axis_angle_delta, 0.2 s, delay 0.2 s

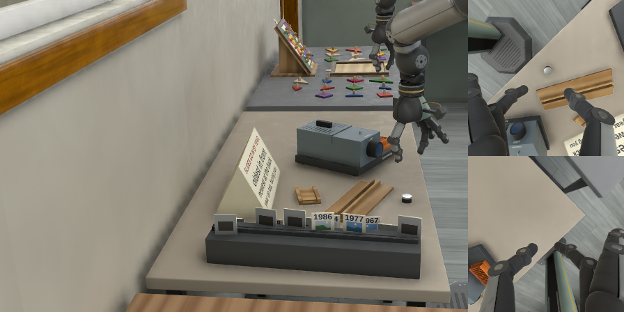R 345 -412 193, 1 0 -100, -71 -70 -1, 27, tips 0 -23 145, 23 99 132, 0 21 147, -23 103 129. L 303 302 135, -1 -2 -100, 73 69 -2, 59, tips 0 39 145, 23 -102 129, 0 -38 146, -23 -102 129. Base. Camera 431 1894 702, 18 -92 -34, -98 -17 -6

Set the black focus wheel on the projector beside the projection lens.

right position: 0.6 0.1 -0.2; rotation: -0.25 0.97 -0.06 0.5; gripper: 2.7; thumb: 0.0 0.0 0.0; index: 0.0 0.3 -0.2; middle: 0.0 0.0 0.0; ring: 0.0 0.0 0.0
left position: 0.7 0.1 -2.5; rotation: -0.27 0.96 -0.02 0.4; gripper: 5.3; thumb: 0.0 -0.4 0.0; index: 0.0 0.0 0.0; middle: 0.0 0.4 0.0; ring: 0.0 0.0 0.0
base: -0.1 0.0 -0.1
